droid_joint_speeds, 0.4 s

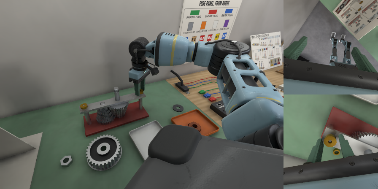R joints 137 73 -112 92 -84 89 11, 478 -500 134, 0 -1 -100, -11 99 -1, 39. L joints 4 144 43 95 141 -94 37, 425 261 399, 0 0 -100, 0 -100 0, 110. Torso joints 431. Base. Head -54 36. Camera 152 -71 497, 48 -65 -58, -81 -59 0

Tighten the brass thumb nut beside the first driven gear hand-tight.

[0.01, 0.00, 0.00, 0.00, 0.01, 0.00, -2.10, 0.65, 0.01, 0.00, 0.00, 0.00, 0.00, -0.01, 0.00, 0.00, -0.002, 0.000, 0.000, 0.000, 0.00, 0.00]
